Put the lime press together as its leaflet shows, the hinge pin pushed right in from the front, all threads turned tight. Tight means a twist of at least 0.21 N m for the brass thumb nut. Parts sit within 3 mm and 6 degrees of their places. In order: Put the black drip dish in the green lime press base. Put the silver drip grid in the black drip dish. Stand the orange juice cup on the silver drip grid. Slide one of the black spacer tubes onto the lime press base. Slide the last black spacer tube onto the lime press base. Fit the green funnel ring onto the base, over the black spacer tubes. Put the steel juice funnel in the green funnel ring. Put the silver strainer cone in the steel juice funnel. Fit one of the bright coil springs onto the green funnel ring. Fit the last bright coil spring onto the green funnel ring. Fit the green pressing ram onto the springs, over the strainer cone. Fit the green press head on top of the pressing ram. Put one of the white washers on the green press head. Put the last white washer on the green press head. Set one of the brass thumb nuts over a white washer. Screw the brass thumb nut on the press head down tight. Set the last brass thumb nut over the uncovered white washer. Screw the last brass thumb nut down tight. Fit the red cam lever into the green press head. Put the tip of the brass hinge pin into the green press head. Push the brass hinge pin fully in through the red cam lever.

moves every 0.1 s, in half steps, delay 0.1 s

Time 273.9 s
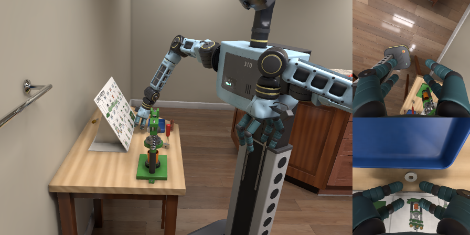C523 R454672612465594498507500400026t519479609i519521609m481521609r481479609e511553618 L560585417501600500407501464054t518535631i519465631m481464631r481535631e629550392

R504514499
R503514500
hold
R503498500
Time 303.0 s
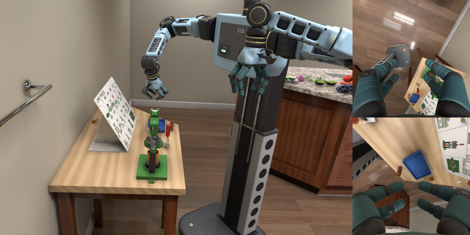C523 R480622604516594531412500547022t519481609i519519609m481519609r481481609e494533650 L559560461501600500407501464054t518535631i519465631m481464631r481535631e628525436

B474455500
B479463500
B485474500
B491485500
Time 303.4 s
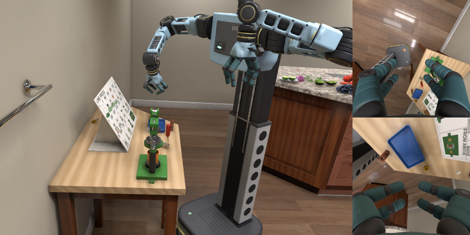C523 R480622627516594530412500547022t519481609i519519609m481519609r481481609e493533672 L558560484501600500407501464054t518535631i519465631m481464631r481535631e628525458

hold
hold
hold
hold
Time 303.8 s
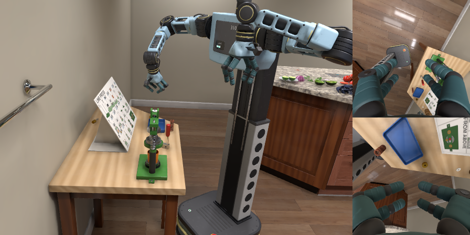C523 R480622630516594531412500547022t519481609i519519609m481519609r481481609e493533676 L558560487501600500407501464054t518535631i519465631m481464631r481535631e628525463

hold
hold
hold
hold
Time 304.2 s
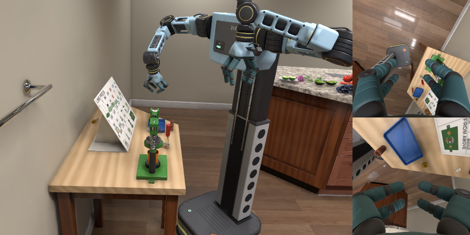C523 R480622630516594531412500547022t519481609i519519609m481519609r481481609e493533677 L558560487501600500407501464054t518535631i519465631m481464631r481535631e628525463

hold
hold
hold
hold
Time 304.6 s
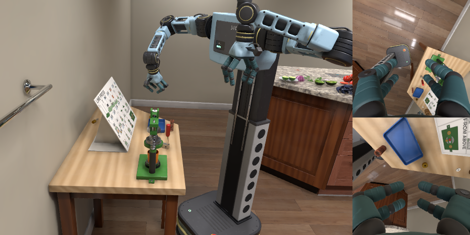C523 R480622630516594531412500547022t519481609i519519609m481519609r481481609e493533677 L558560487501600500407501464054t518535631i519465631m481464631r481535631e628525463

hold
R501508501e499510499 L501508501e499510499
R503524500e499526499 L503526500e499526499
R503544500e499544499 L503544500e500544500
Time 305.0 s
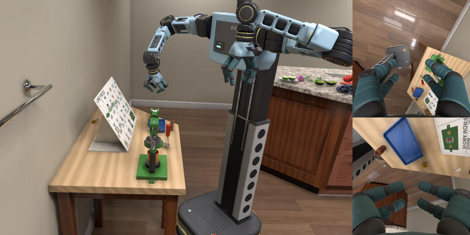C523 R480622630516594531412500547022t519481609i519519609m481519609r481481609e493533677 L558560487501600500407501464054t518535631i519465631m481464631r481535631e628525463

R503558500e499556499 L503558500e500554500
R500560500e499560499 L501560501e500558500
R501552501e500556500 L501552501e497556500
R501534501e501540501 L501534501e497540500
